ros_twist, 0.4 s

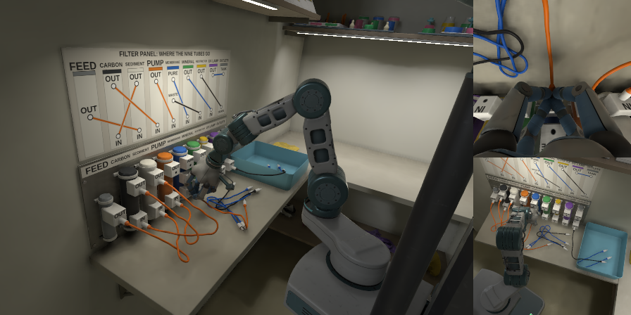R 611 137 936, 43 12 -90, 44 84 32, 4, tips 0 -15 156, 15 0 156, 0 8 153, -10 0 153. Base. Camera -102 664 1472, 64 -65 -40, -68 -72 8

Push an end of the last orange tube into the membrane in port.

twist: {linear: {x: 0.014, y: 0.003, z: 0.000}, angular: {x: -0.01, y: -0.01, z: 0.00}}
gripper: {position: 0.000}
thumb: {thumb_x: 0.000, thumb_y: 0.010, thumb_z: -0.008}
index: {index_x: -0.014, index_y: 0.000, index_z: -0.012}
middle: {middle_x: 0.000, middle_y: -0.013, middle_z: -0.011}
ring: {ring_x: 0.011, ring_y: 0.000, ring_z: -0.011}
cmd_vel: {linear: {x: 0.000, y: 0.000}, angular: {z: 0.000}}
